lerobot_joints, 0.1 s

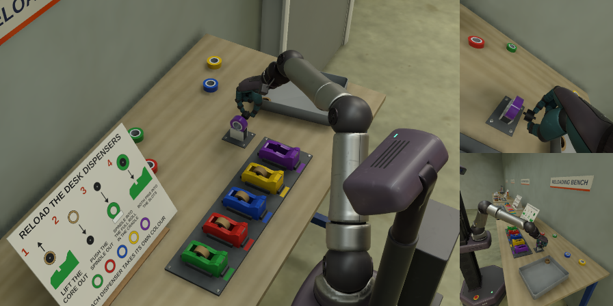R joints 61 45 22 64 18 51 -54, 550 -409 70, 1 8 -100, 100 -2 1, 10, tips 16 29 125, 15 64 126, 7 44 64, -10 43 57, -22 41 53. Torso joints 565. Base. Camera -155 934 1440, 35 -61 -72, -87 -50 0
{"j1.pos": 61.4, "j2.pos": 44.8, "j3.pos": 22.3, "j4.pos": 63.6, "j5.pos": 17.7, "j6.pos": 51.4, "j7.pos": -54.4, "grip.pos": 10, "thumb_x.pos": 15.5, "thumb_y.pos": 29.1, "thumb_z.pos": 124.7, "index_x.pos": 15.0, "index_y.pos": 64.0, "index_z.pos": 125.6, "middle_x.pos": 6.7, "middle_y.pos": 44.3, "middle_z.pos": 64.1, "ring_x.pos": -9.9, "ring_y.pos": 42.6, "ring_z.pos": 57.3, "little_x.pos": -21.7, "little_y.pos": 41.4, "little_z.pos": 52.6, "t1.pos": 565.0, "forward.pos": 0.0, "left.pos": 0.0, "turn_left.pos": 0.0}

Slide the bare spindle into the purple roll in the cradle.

{"j1.pos": 61.3, "j2.pos": 44.0, "j3.pos": 22.6, "j4.pos": 65.5, "j5.pos": 18.0, "j6.pos": 50.2, "j7.pos": -54.4, "grip.pos": 0, "thumb_x.pos": 16.2, "thumb_y.pos": 36.0, "thumb_z.pos": 123.3, "index_x.pos": 16.5, "index_y.pos": 57.6, "index_z.pos": 124.1, "middle_x.pos": 6.6, "middle_y.pos": 44.3, "middle_z.pos": 64.5, "ring_x.pos": -10.0, "ring_y.pos": 42.8, "ring_z.pos": 57.0, "little_x.pos": -21.4, "little_y.pos": 41.4, "little_z.pos": 52.6, "t1.pos": 564.9, "forward.pos": 0.0, "left.pos": 0.0, "turn_left.pos": 0.0}
